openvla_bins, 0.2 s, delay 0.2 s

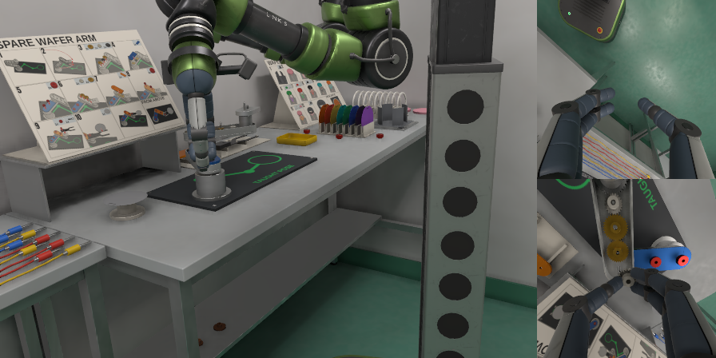R -193 -175 1299, 8 97 24, 37 19 -91, 9, tips 0 -13 145, 12 14 147, -12 13 147. L -93 -35 708, 6 95 31, 12 30 -95, 31, tips 0 25 145, 12 -24 146, -12 -24 146. Base. Camera 403, -6 -95 -30

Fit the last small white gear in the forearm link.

128 129 129 128 129 129 0 128 128 128 128 128 128 128 128 128 128 128 128 128 128 128 63 128 128 128 128 128 128 128 128 128 128 128 128
